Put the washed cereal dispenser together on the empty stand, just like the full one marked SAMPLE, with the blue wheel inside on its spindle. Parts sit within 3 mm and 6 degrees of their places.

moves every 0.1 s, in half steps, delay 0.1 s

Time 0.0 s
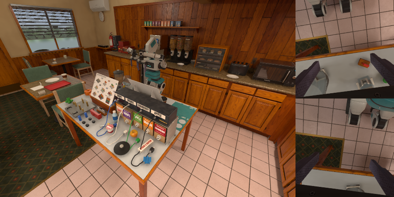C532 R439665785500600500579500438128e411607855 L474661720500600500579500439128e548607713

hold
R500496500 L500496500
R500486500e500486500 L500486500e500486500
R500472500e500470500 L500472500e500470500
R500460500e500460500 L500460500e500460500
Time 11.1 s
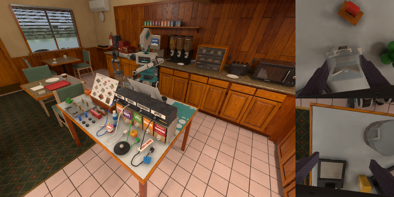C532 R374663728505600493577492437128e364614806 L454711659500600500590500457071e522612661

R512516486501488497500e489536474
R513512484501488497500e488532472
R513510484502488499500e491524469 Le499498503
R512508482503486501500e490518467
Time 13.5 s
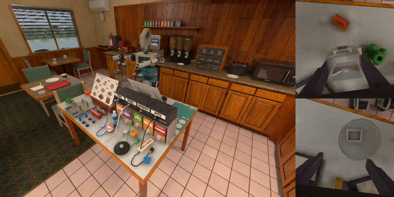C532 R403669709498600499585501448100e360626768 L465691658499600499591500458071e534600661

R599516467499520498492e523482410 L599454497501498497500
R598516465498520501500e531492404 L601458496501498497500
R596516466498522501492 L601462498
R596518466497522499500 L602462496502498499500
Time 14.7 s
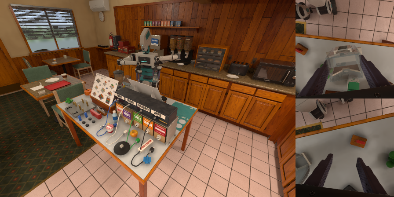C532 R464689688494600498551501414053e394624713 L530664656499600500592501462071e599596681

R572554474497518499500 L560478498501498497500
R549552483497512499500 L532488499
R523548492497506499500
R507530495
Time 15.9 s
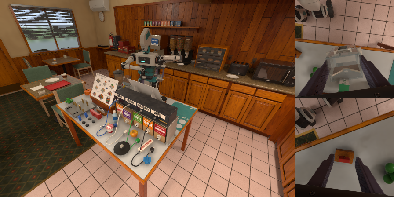C532 R477709683494600497540500408053e410635707 L541660655500600500593500463071e608602687

R500524500
hold
hold
R500500500499500498460
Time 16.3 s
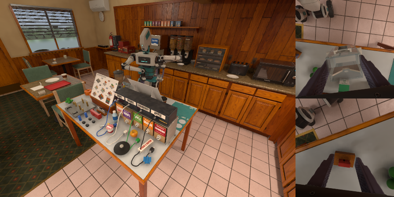C532 R477714683494600497540500408053e410638707 L541660655500600500593500463071e608602687

R500500500499500498460
R500500500500500500460
hold
R500500500500500500460
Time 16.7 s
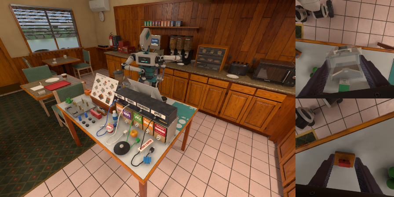C532 R477714683494600497540499408039e410638707 L541660656500600500593500463071e608602687

R500500500500500500471
hold
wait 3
R500476500
R496450502500498500500
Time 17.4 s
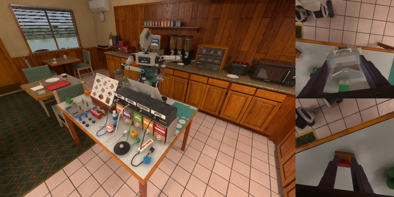C532 R477714683494600497540500408029e410638707 L541660655500600500593500463071e608602687

R484432504500492500500
R470426511502484499500
R452426516502476499500
R440432521504470498500
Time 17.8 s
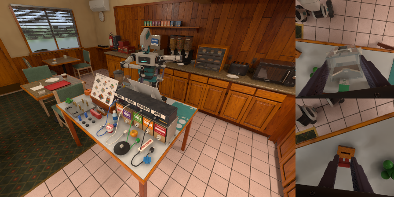C532 R474700684495600496546499411029e405630708 L541660655500600500593500463071e608602687

R434434524504466498500
R434436524504466498500
R434436524504466500500
R434436524504466500500
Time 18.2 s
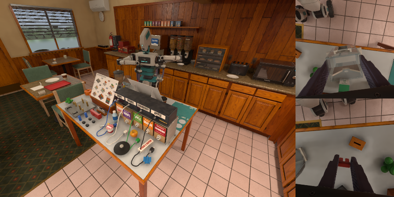C532 R460685689498600497566499425029e391623715 L541660655500600500593500463071e608602687

R434434524504466500500
R436436523504466498500
R438438522504468498500e455464554
R440442521503470501500e462456553
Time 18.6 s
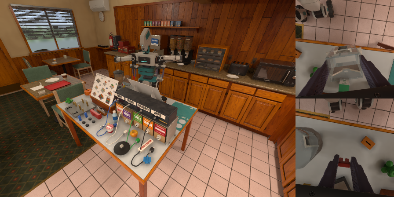C532 R446671694500600498583499445029e379617726 L541660656500600500593500463071e608602687

R451450518503474501500e474468541
R464464513502480499500e482476534
R479482507e490482522
hold
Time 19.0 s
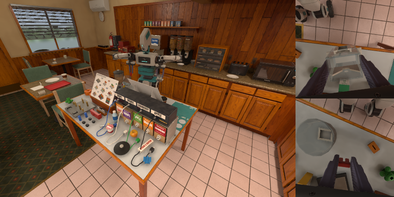C532 R435660698500600499593499462029e372609736 L541660656500600500593500463071e608602687

R500500500
hold
hold
B500500504
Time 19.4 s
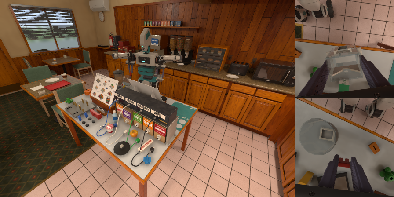C532 R434660698500600500593500463029e372608737 L541660655500600500593500463071e608602687

B500500512
B500500520
B500500528
R502500499 B500500536
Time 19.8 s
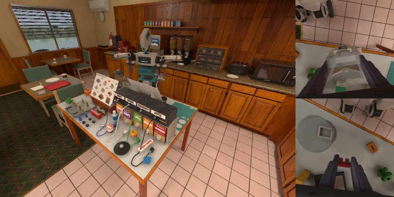C532 R438660696500600500594499467029e373608733 L546660657500600500594500467071e610602691

L503500501 B500500544
B500500550
B500500556
R500500500500498500500 B500500562
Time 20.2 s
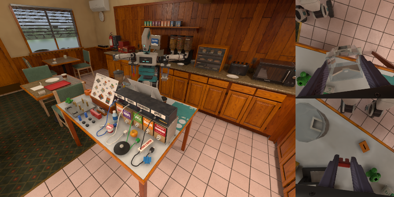C532 R448660688500600500598500480029e379608717 L561660665500600500598500480071e620603707

B500500568
B500500573
B500500576
L501498502 B500500578
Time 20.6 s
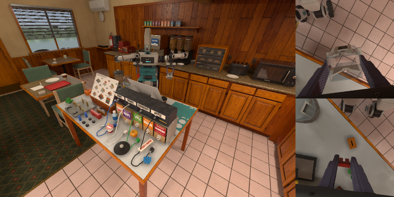C532 R466660679500600500600500502029e391608694 L581660681500600500600500501071e630603733

B500500580
B500500582
L500500500 B500500582
B500500582
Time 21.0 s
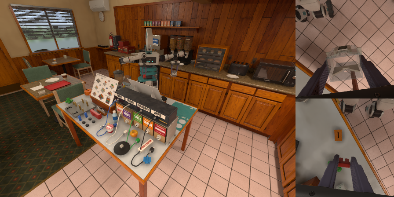C532 R489660675500600500596500527029e412608671 L600660705500600500597500526071e634603766

B500500580
B500500578
B500500575
B500500571
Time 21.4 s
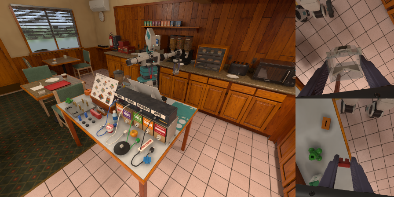C532 R511660675500600500587500549029e439608653 L612660731500600500587500548071e630603800

B500500567
B500500561
B500500555
B500500549
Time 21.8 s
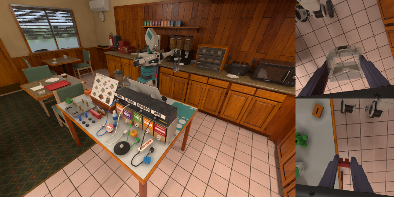C532 R529660680500600500576500565029e463608643 L617660755500600500576500565071e621603826

L499500498 B500500542
B500500534
B500500526
B500500518
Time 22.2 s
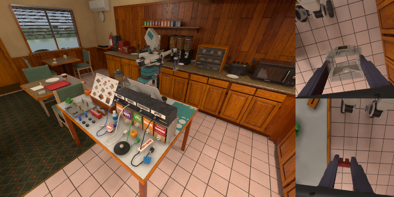C532 R540660684500600500567500574029e480608640 L618660769500600500568500573071e612603842

L499498498 B500500510
R497500499500502500500 B501500504
B505500502
B511500503
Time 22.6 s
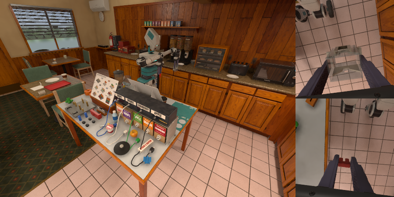C532 R542660685500600500566500575029e485608639 L618659772500600500566500575071e610602846

B518500505
B524500507
B529501508
B535501510
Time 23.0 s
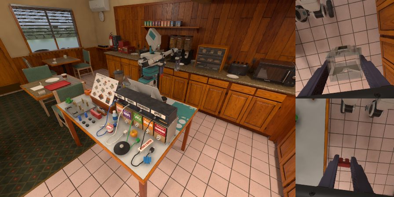C532 R550660681500600500565500576029e492608634 L624659768500600500565500576071e614602842

B541500512
B546500513
L501500497500500500500 B550501514
B554501516
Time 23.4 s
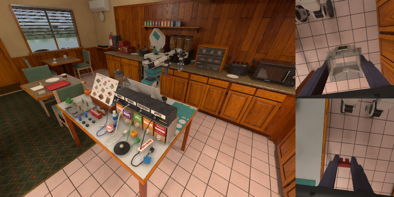C532 R567660671500600500562500579029e510608623 L638659761500600500562500579071e625602835

B558501517
R502500499 B562501518
B565501519
B567501520
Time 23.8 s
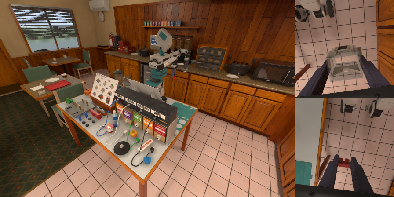C532 R592660658500600500558500582029e536608608 L658659752500600500557500582071e640602826

B569501520
B571502521
B572502521
B573501521
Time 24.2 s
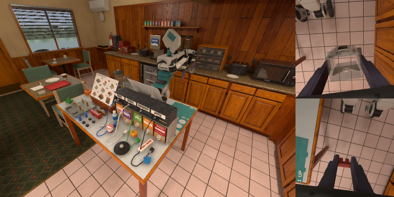C532 R623659645500600500552500585029e570608591 L683659742500600500552500585071e660602815

B573501521
L500500500 B572501521
B571501520
B569501520
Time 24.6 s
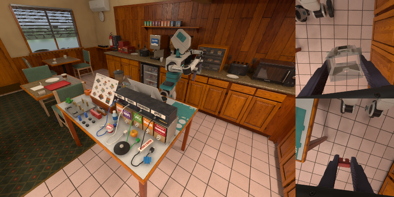C532 R655660633500600500547500588029e606608576 L709660734500600500547500589071e681602805

B567502520
B565502519
B562501518
B558500517
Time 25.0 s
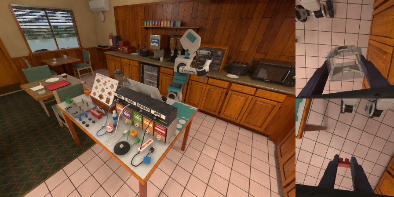C532 R686660624500600500541500591029e640608564 L733660728500600500541500591071e702602798

B553501515
B549501514
B545501513
B540500512
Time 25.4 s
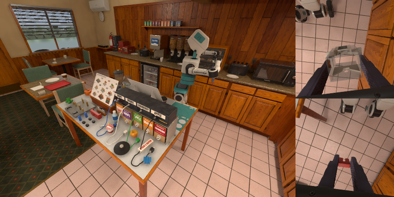C532 R710660618500600500537500593029e668608556 L753660725500600500537500593071e719602792

B534500510
B528500508
B523500506
B517500505
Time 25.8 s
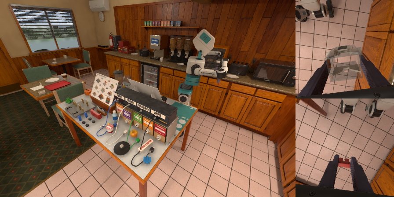C532 R725660615500600500535500594029e687608552 L765660723500600500534500594071e730602789

B510500503
B504500501
B503500497
B507500492
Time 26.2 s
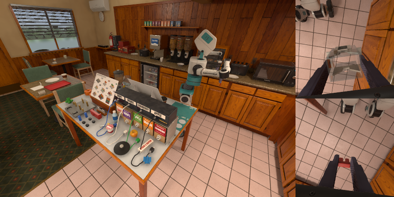C532 R729659614500600500534500594029e693608550 L768660722500600500534500594071e733602788

B514500485
B520500477
L503500497 B525499470
R499500498 B530499465
